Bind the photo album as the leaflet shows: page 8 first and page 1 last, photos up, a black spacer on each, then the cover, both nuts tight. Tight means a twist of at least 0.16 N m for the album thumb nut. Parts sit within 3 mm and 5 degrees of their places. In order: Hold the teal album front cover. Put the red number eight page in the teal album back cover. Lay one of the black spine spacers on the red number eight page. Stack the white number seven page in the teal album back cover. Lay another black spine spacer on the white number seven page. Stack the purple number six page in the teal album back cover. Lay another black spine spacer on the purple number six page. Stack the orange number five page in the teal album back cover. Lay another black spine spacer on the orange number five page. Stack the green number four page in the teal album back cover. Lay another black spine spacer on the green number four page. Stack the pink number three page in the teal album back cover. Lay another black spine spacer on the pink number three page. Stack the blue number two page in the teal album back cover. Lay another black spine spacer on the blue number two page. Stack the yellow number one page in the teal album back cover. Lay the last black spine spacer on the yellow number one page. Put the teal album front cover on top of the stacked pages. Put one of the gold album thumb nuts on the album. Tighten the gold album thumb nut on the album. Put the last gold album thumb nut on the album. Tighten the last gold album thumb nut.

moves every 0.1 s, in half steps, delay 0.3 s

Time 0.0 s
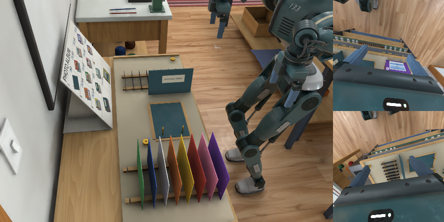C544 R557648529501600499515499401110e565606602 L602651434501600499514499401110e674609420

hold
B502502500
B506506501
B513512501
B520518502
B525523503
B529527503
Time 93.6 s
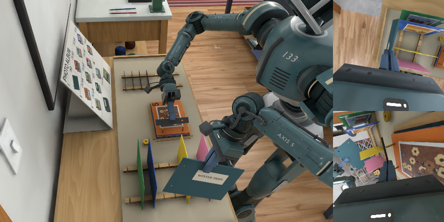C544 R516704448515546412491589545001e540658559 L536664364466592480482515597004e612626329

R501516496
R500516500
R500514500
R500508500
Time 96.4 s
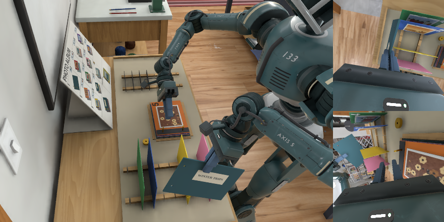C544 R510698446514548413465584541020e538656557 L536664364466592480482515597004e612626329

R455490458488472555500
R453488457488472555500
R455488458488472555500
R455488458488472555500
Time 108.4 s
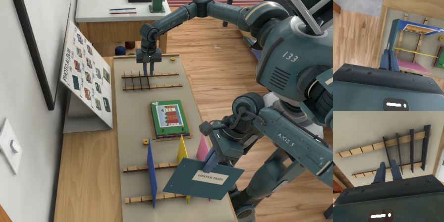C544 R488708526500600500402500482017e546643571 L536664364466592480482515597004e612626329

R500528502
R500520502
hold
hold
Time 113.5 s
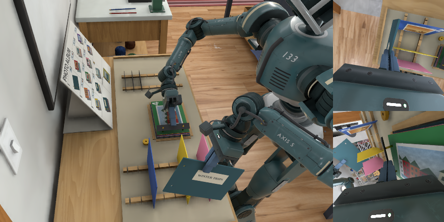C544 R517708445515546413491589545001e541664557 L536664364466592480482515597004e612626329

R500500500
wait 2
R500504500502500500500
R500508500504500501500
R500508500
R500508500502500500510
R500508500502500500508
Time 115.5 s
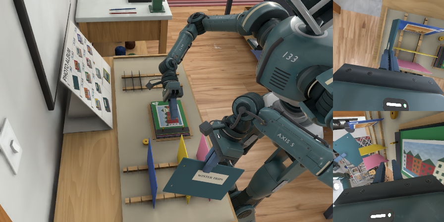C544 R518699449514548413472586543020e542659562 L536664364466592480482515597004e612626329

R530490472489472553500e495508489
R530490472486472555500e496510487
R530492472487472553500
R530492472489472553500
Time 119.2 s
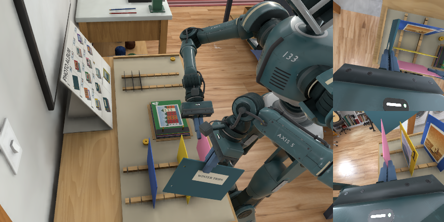C544 R538688421514543411402497483001e534665544 L536664364466592480482515597004e612626329

R478480618
R476492614501500496500
R477502608503502490500
R475508592505504478500
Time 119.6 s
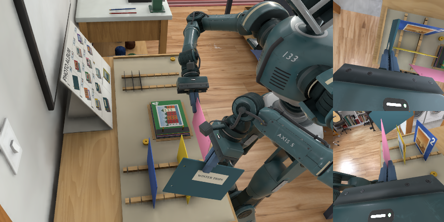C544 R534680445514543411402497483001e545656566 L536664364466592480482515597004e612626329

R474510571509504467500
R475512551514506454500
R473512539518508444500
R472512530518508442500
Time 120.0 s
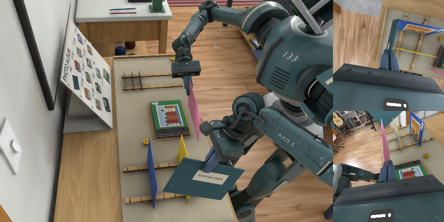C544 R529681465519545413402513485001e556650578 L536664364466592480482515597004e612626329

R470512528518508442500e476500483
R468512528518508440500
R468514528518508442500
R466514526518508442500
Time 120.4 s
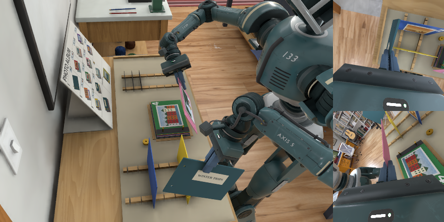C544 R523683473534544417417555496001e552650575 L536664364466592480482515597004e612626329

R464514525520508442500
R462516525520508442500
R462518525518508442500
R463520523515508448500
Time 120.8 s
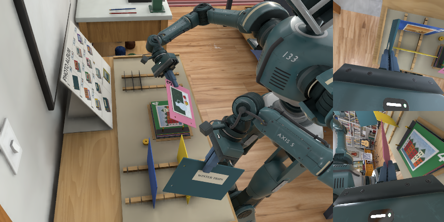C544 R515686479547537420449586510001e546653569 L536664364466592480482515597004e612626329

R469522518514506457500
R480522511510504473500
R491522507506502487500
R498516502
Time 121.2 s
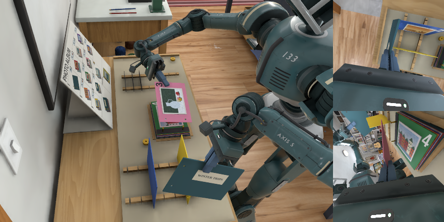C544 R508690484556526421488597523001e541657561 L536664364466592480482515597004e612626329

R498506500
R498502500500500500500
R500500500
hold
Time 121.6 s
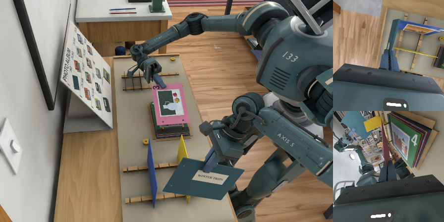C544 R506694485556524421494597525001e540658559 L536664364466592480482515597004e612626329

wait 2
R501500492
R502502484498500500500
R503506478
R503508480
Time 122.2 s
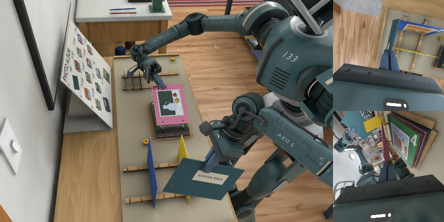C544 R506694485556524421494597525001e539658558 L536664364466592480482515597004e612626329

R502512488
R501514496
R500514500
R500512500
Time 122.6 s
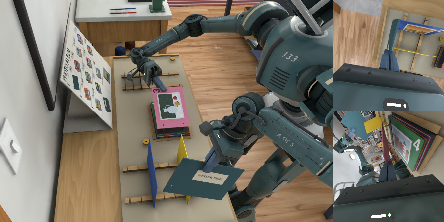C544 R507695481557524421494597525001e539660556 L536664364466592480482515597004e612626329

R500508500
hold
hold
hold
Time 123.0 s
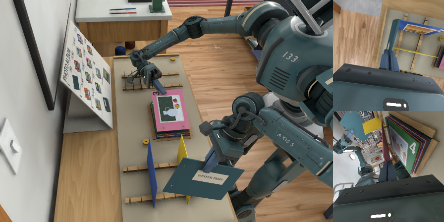C544 R507698481557524421494597525001e539661555 L536664364466592480482515597004e612626329

hold
R500506500498500500500
R500512502496500499500
R500516502494500499500
R500518500494500499500
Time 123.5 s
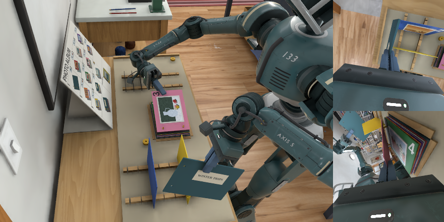C544 R507699481557523421494597524001e539661555 L536664364466592480482515597004e612626329

R502512500
R500504500500500500540
R500500500500500500540
R500500500500500500540
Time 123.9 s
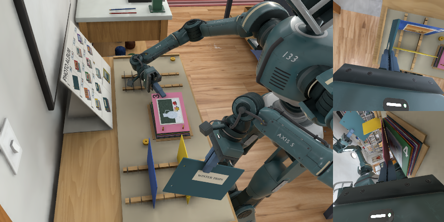C544 R507702481557520420495598521001e539664553 L536664364466592480482515597004e612626329

R500500500500500500539
hold
hold
hold
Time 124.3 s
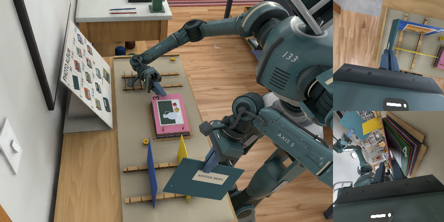C544 R507702481557520420495598521030e539664553 L536664364466592480482515597004e612626329

hold
R500498502
R498496514
R494492525500500500467
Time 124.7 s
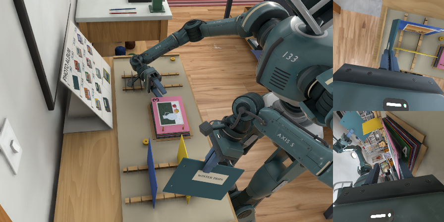C544 R507702481557520420495598521051e539664553 L536664364466592480482515597004e612626329

R491480537
R490468541502498502500
R490462541503492510500
R489464537505486519500
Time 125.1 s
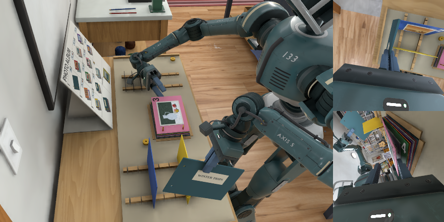C544 R506700486557520420495598521038e539662555 L536664364466592480482515597004e612626329

R483482538510478530500
R479500537515470538500
R477510537516466545500
R474514541518464547500e480464487
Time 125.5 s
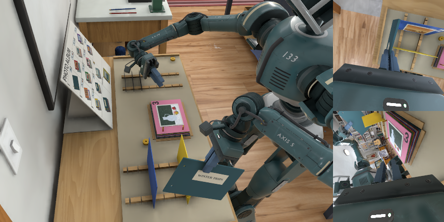C544 R503693495561533427478594524018e538656557 L536664364466592480482515597004e612626329

R470516542518464549500e485464492
R468516540518464549500e492468499
R468516540518464549500
R468516542518464547500
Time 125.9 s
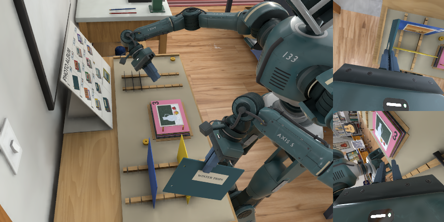C544 R497696504560563450441577525018e534649555 L536664364466592480482515597004e612626329

R466514540516464547500
R464512540516464549500
R462512539518464549500
R465510538518466547500
